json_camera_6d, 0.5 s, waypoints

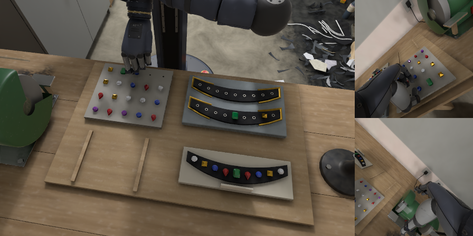R -326 -236 415, 0 50 87, 0 87 -50, 96, tips 15 -12 123, 21 106 124, 4 106 125, -13 107 122, -28 104 102. L -119 -144 699, 0 53 85, 16 -84 52, 5, tips 18 -32 106, 18 -62 108, 7 -43 74, -10 -40 66, -21 -39 60. Camera 585, 0 -50 -87
{"right": {"position": [-0.326, -0.236, 0.415], "rotation": [1.000, -0.006, -0.002, 0.005, 0.868, -0.496], "gripper": 0.096, "thumb": [0.015, -0.012, 0.123], "index": [0.021, 0.106, 0.124], "middle": [0.004, 0.106, 0.125], "ring": [-0.013, 0.107, 0.122], "little": [-0.028, 0.104, 0.102]}, "left": {"position": [-0.119, -0.144, 0.699], "rotation": [-0.987, -0.132, 0.088, 0.158, -0.837, 0.523], "gripper": 0.005, "thumb": [0.018, -0.032, 0.106], "index": [0.018, -0.062, 0.108], "middle": [0.007, -0.043, 0.074], "ring": [-0.010, -0.040, 0.066], "little": [-0.021, -0.039, 0.060]}}

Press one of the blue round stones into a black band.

{"right": {"position": [-0.325, -0.236, 0.415], "rotation": [1.000, -0.006, -0.001, 0.004, 0.868, -0.496], "gripper": 0.096, "thumb": [0.015, -0.012, 0.123], "index": [0.021, 0.106, 0.124], "middle": [0.004, 0.106, 0.125], "ring": [-0.013, 0.107, 0.122], "little": [-0.028, 0.104, 0.102]}, "left": {"position": [-0.117, -0.133, 0.719], "rotation": [-0.987, -0.136, 0.081, 0.158, -0.836, 0.525], "gripper": 0.005, "thumb": [0.018, -0.032, 0.106], "index": [0.018, -0.062, 0.108], "middle": [0.007, -0.043, 0.074], "ring": [-0.010, -0.040, 0.066], "little": [-0.021, -0.039, 0.060]}}
